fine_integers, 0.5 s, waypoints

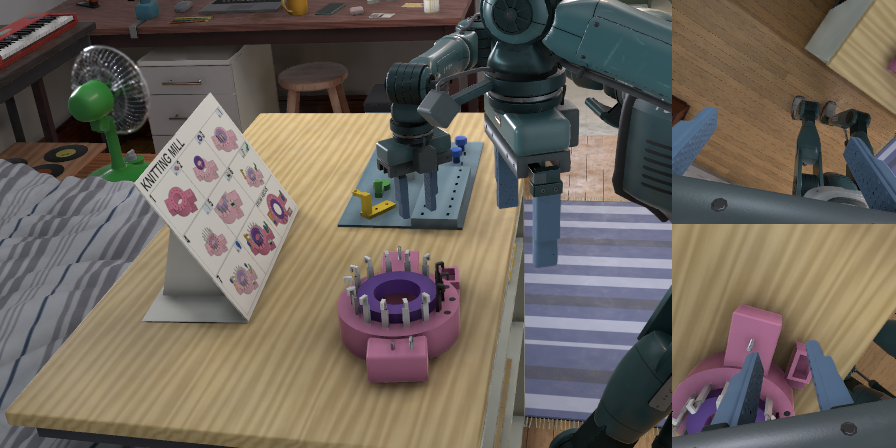R 397 -238 130, 0 0 -100, -95 -31 0, 38. L 387 331 388, 0 0 -100, 0 -100 0, 110. Base. Camera 608 1077 800, -5 -89 -46, -99 11 -10
39679,-23836,12956,-25396,18428,4,3806,38720,33103,38766,31404,0,1,11000,0,0,0

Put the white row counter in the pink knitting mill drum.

37329,-42933,11690,-24082,20163,22,3806,38716,33108,38763,31413,0,4,11000,-9,-3,-1
